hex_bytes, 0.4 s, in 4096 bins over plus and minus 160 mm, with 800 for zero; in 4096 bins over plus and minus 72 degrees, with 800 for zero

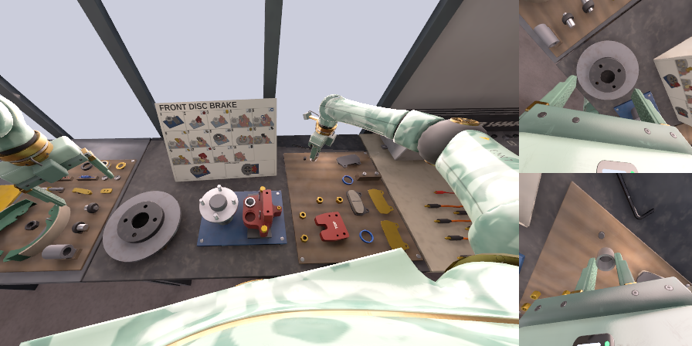R 230 529 485, 0 100 0, 63 0 78, 32. L -438 371 227, 0 100 -1, 69 0 73, 100. Base. Head -12 54. Camera 595, 0 81 59, 100 0 0

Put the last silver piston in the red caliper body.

88230A63C800800800FFE800800800800800800174800800800800800
